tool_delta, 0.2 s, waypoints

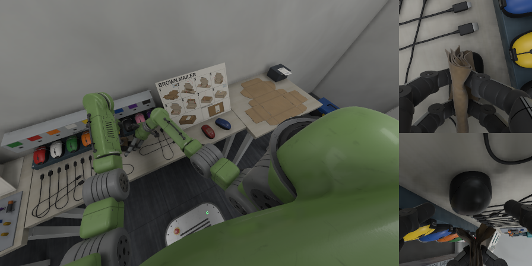R -372 652 387, -77 63 -13, 17 0 -99, 70, tips 19 -38 145, 18 48 148, -18 95 135, -18 -77 143. L -419 616 371, -18 98 -2, -19 -1 98, 2, tips 19 1 147, 18 -16 146, -18 -12 146, -18 6 147. Base. Camera 1489, 0 83 56, 100 0 0

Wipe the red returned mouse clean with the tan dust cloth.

R492505467501519501503t500496501i500500499m500500500r500505503 L529470472501494500498t500477485i500533482m500533481r500468479 B500500500
